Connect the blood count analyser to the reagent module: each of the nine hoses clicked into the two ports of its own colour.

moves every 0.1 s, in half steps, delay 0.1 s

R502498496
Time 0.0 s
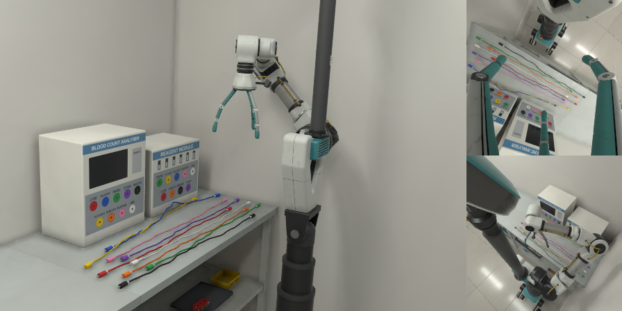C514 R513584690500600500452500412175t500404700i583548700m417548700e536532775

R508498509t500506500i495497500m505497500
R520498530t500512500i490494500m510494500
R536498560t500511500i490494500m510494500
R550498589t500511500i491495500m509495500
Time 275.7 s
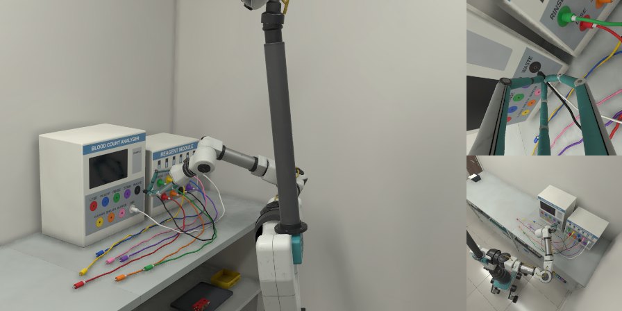C514 R428654719428557540550582473004t500493698i508505699m492504699e562635713

R481498511
R487496506
R492496503
R492496503
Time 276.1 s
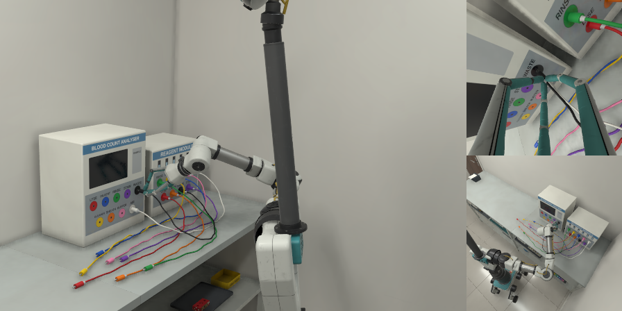C514 R424655721429558540551582473004t500493698i508505699m492504699e559635714

R489494505
R483494507
R478494510
R473494513
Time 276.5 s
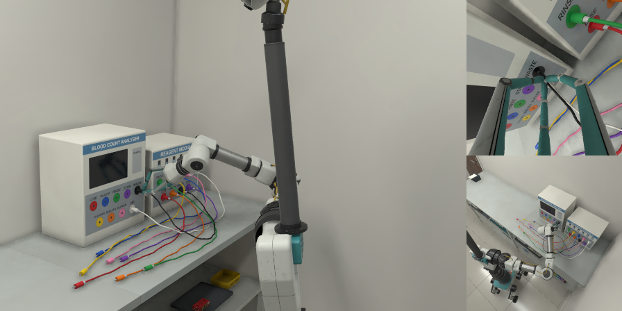C514 R423654722429558540551582473004t500494698i508506699m492505699e558636714

R474494515
R474494515
R477496516
R482500509t500504499
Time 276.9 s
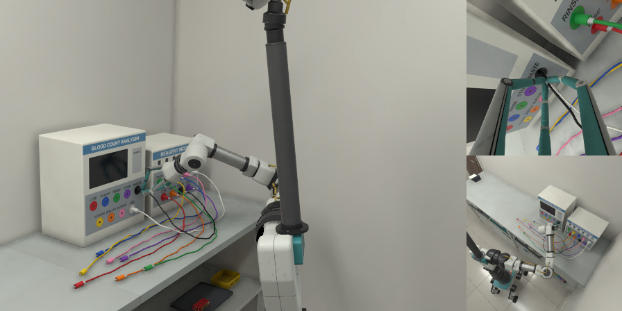C514 R421653723429558540551581473004t500498696i507509699m491508699e555637714

R492502503
R502504496
R507506493
R509504492
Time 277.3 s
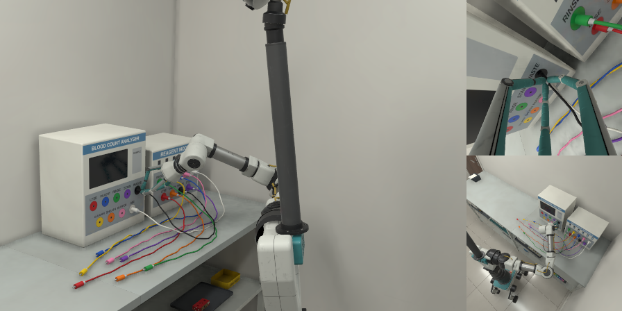C514 R421654723429558540551581473004t500498697i508509699m492508699e555637714

R509502492
hold
hold
Rt500504499i491495496m510496496
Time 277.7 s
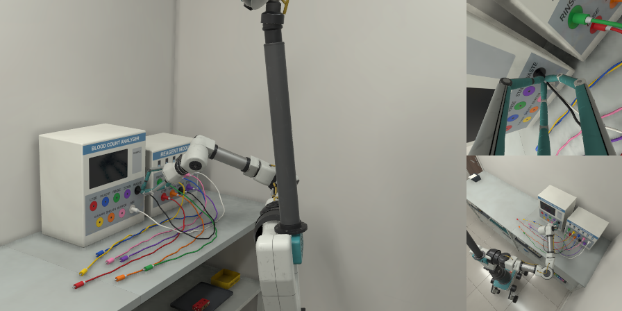C514 R422654723428557540551582473002t500494698i507503699m492503699e557636714

hold
hold
R498498497t500501500i494498498m506499498
R498496497t500493501i502503499m498504499
R506488491t500483502i511509501m489509501
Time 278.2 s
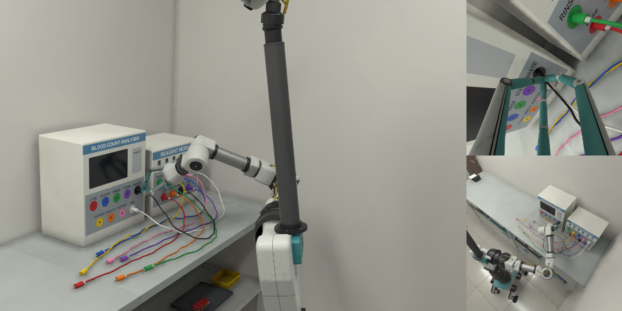C514 R422654722428557540551582473002t500493698i508503699m492502698e557636714

R516480484500498500500t500481502i514510501m486510501
R527472472500490500500i512508501m488507501
R533472459500480500500i505503500m495503500
R531484446499466498500
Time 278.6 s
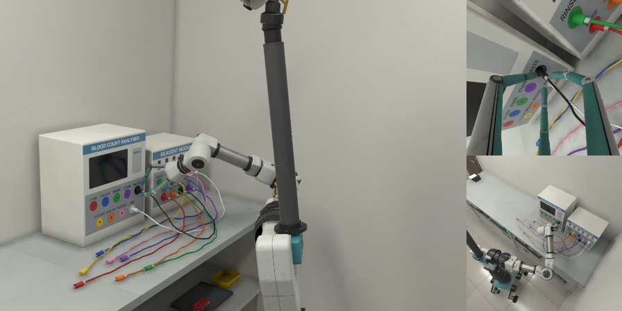C514 R424652720428557538551582474037t500475700i522513700m479512699e559636714

R527494436501456497500e563486487
R521506431501450497500e560490486
R514512428500448500500
R510518428499448498500
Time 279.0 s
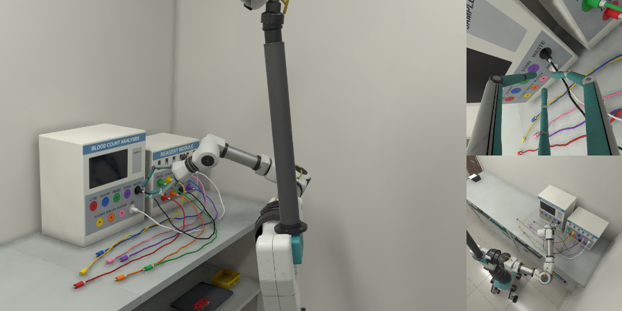C514 R428652709422559521557581487038t500474700i522513700m478513699e568633712

R507522431499448498500
R502524431499448498500
R500526432500448500500
R498528432500448500500
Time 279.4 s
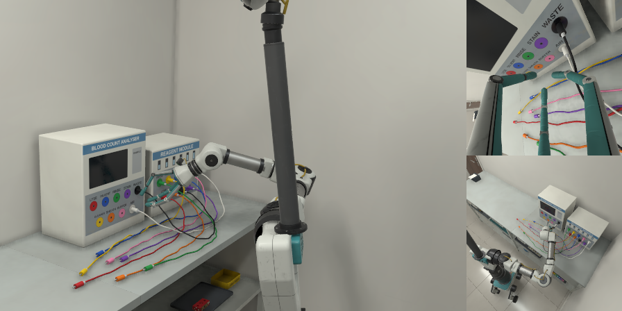C514 R429656696420560497559580504038t500474700i522513700m478513699e573632710

R498530432500448500500
R496532433499448498500
R494532434499448498500
R493532432499446498500
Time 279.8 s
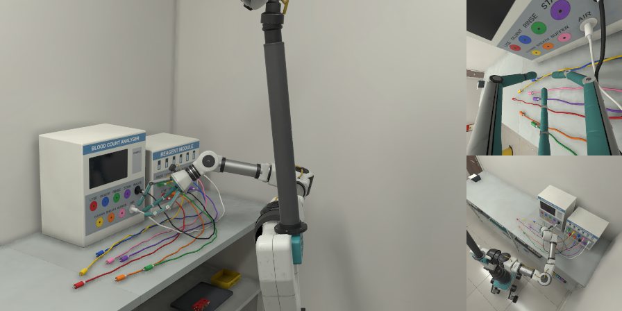C514 R428662683425560472556580523038t500474700i522513700m478513699e570634711

R492534433500446500500
R490536432500446500500
R492538433502448499500
R489538433502448499500
